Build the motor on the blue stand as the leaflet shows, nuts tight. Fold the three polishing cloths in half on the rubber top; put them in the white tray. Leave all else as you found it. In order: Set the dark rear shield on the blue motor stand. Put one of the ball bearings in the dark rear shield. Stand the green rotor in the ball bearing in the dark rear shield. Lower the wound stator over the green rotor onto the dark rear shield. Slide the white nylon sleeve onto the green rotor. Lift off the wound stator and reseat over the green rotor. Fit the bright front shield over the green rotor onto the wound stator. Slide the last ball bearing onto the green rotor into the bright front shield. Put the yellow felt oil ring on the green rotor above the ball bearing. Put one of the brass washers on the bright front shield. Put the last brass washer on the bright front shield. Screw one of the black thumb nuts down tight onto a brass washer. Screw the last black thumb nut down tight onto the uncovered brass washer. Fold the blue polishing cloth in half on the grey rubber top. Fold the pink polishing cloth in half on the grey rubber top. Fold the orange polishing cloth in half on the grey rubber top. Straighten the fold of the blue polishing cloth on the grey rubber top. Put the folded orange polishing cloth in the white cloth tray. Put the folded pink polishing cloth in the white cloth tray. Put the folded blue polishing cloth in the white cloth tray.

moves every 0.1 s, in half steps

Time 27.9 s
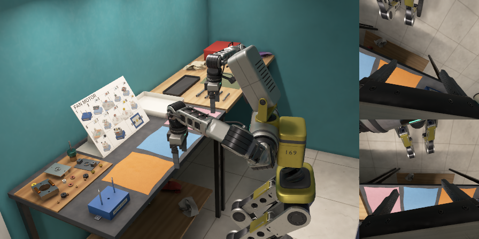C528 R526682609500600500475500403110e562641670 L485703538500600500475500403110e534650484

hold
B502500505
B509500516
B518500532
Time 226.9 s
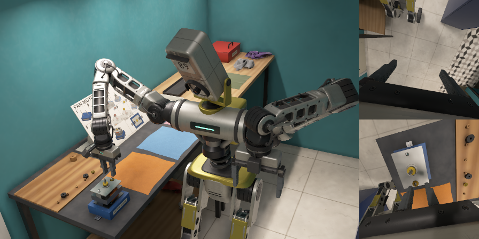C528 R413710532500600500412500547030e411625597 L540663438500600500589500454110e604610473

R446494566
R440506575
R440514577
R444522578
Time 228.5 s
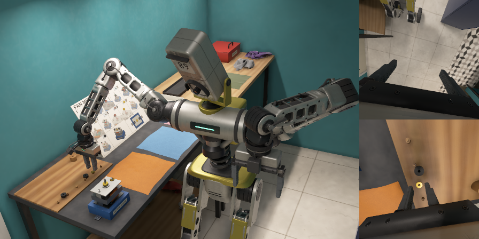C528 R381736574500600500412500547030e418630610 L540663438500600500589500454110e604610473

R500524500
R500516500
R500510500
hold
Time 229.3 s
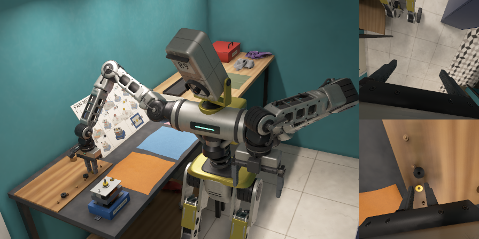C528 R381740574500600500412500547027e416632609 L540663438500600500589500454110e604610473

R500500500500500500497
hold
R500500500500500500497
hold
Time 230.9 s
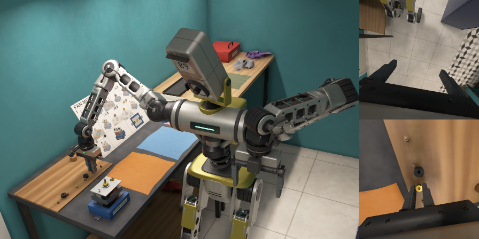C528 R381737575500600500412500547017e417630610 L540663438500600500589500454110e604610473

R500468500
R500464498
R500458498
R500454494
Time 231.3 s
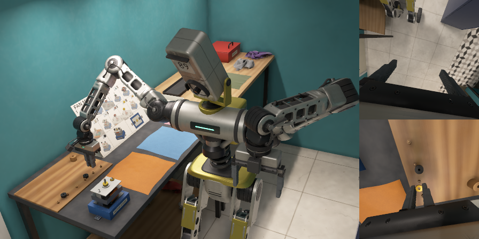C528 R381729574500600500412500547017e421626611 L540663438500600500589500454110e604610473

R501450484
R503452468
R506462450
R507472436e483508491
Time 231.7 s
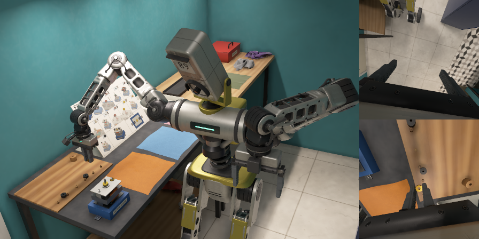C528 R382719568500600500412500547017e423623611 L540663438500600500589500454110e604610473

R506476424
R507476418
R509478414
R509478410
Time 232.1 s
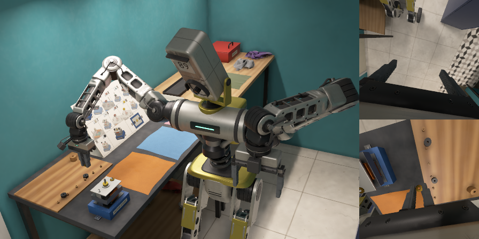C528 R384714550500600500412500547017e416627606 L540663438500600500589500454110e604610473

R507478410
R509478412
R519482417
R530486424e455578462
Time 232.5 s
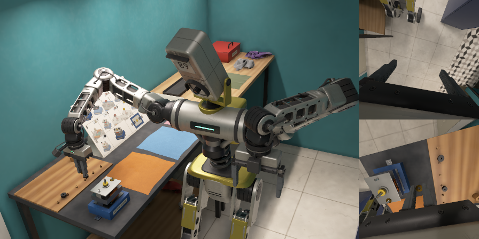C528 R386709531500600501412500548017e405638599 L540663438500600500589500454110e604610473

R537492439e465568465
R538496451e481516466
R542498457
R545500460
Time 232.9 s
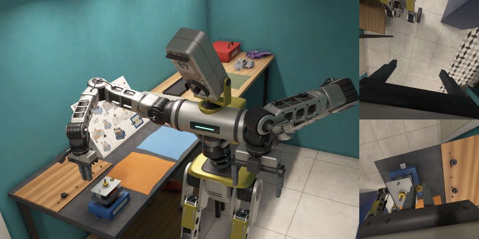C528 R395709520500600501412499548017e400642591 L540662438500600500589500454110e604610473

R543502463
R539502467
R532504473
R526508478
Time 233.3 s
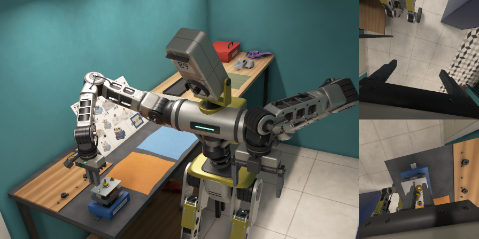C528 R403709513500600501412499548017e400634582 L540663438500600500589500454110e604610473

R517512487
R508516495
R502516498
R498510500
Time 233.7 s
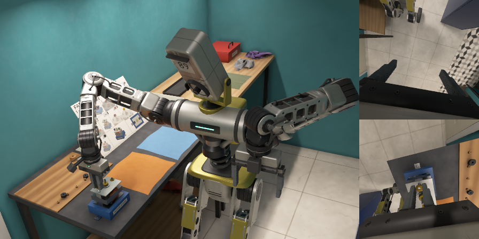C528 R406712511500600500412500548017e400633578 L540663438500600500589500454110e604610473

R498506500
R500502500
hold
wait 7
R500502500
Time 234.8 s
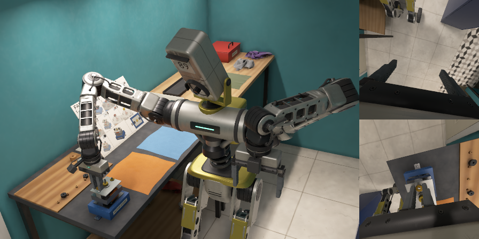C528 R405713511500600500412500548017e400633578 L540663438500600500589500454110e604610473

R500504500
R500506502
R500506502
R500504500
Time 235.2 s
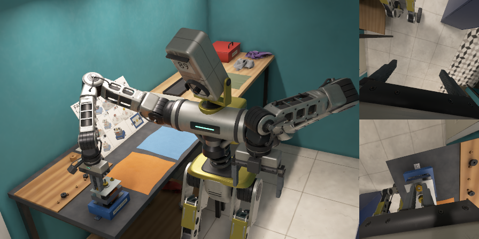C528 R405714511500600500412500548017e400633578 L540663438500600500589500454110e604610473

R500504500
R500504500
R500506500
R500506500
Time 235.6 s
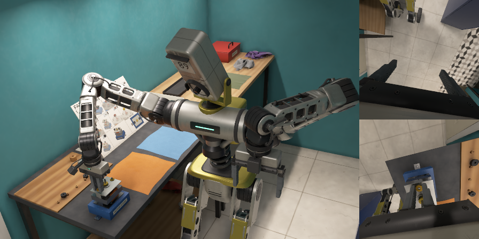C528 R406715511500600500412500548017e400633578 L540663438500600500589500454110e604610473

hold
R500502500
hold
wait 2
R500502500
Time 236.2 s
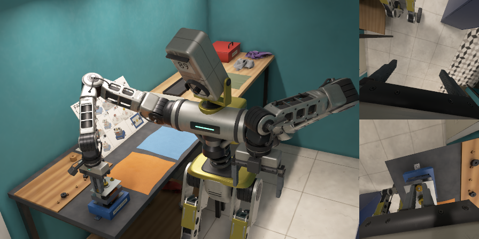C528 R405716511500600500412500548017e400633578 L540663438500600500589500454110e604610473

R500506500
R500506500
R500504500
hold
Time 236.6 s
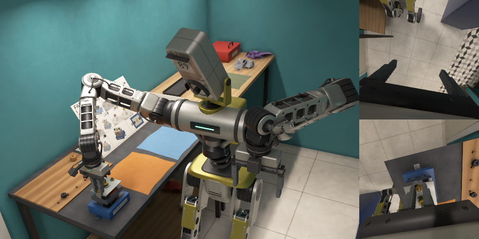C528 R405717511500600500412500548017e399634577 L540663438500600500589500454110e604610473

hold
hold
R500500500500500500513
hold
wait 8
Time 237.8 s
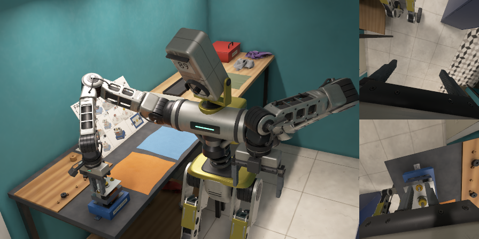C528 R405717511500600500412500548030e399634577 L540663438500600500589500454110e604610473

R500486500
R498474500500498500500
R496468502500492500500
R492470505500486500500
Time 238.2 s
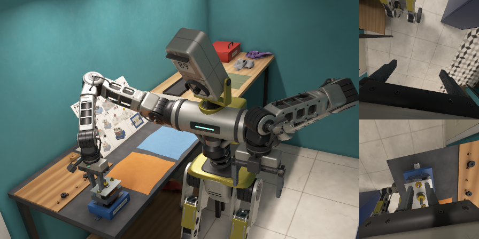C528 R405711511500600500410500544030e400633579 L540663438500600500589500454110e604610473

R485482507500478500500
R481498510500472500500
R479506512500468500500
R477508512500466500500
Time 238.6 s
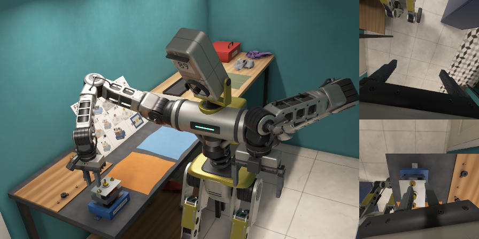C528 R401711514500600500403500523030e400636583 L540663438500600500589500454110e604610473

R477506510500466500500
R479506510500468500500
R479506510500468500500e497524514
R477506512502466500500e497524514
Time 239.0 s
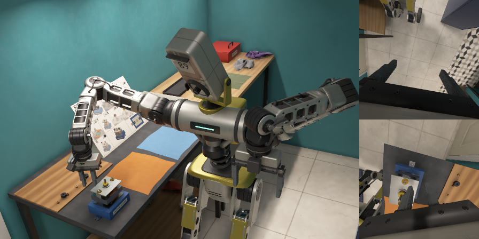C528 R396712516500600500400500498030e399640586 L540663438500600500589500454110e604610473

R477506512502466500500
R479506510500466500500
R479506510500466500500
R479506510500468502503
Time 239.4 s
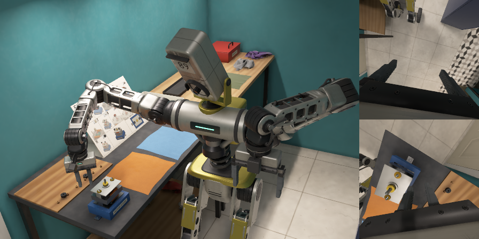C528 R391713518500600500404500473030e399645589 L540662438500600500589500454110e604610473

R477506512500468502500
R479506512500466500500
R479506510500466500500
R479506510500468500500
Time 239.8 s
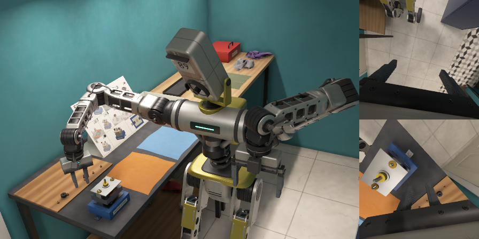C528 R386715521500600500414500449033e399649591 L540663438500600500589500454110e604610473

R477506512500466500500
R477508512500466500500
R479506510500466500500
R479506510500468500500
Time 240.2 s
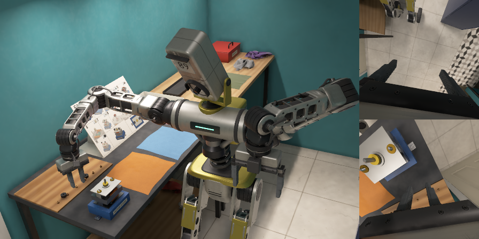C528 R382716523500600500430500429033e399654593 L540663438500600500589500454110e604610473

R477506512500468500500
R479506512502466500500
R479506510502466502500
R479506510500466502500
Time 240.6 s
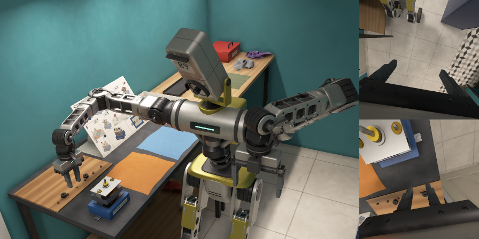C528 R377717526500600500450500414033e399656594 L540663438500600500589500454110e604610473

R477506512500468500500
R477506512500468500500
R479506512500466500500
R479506510500466500500
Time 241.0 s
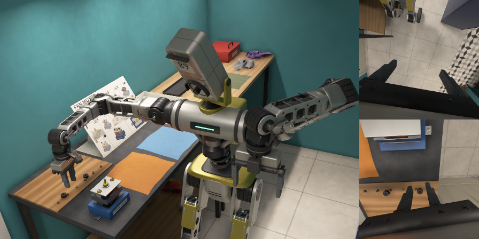C528 R372719528500600500473500404033e400663595 L540663438500600500589500454110e604610473

R479506510500466500500
R479506510500466500500
R479506512500468500500
R477506512500468502500e498492502
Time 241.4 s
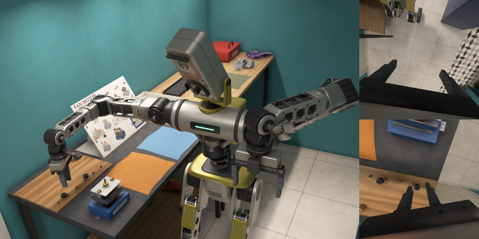C528 R367720531500600499498499400033e400665595 L540663438500600500589500454110e604610473

R477506510500466500500e500484500
R479506510502466500500e500488498
R479504510500468500500e502494500
R479504510500470500500
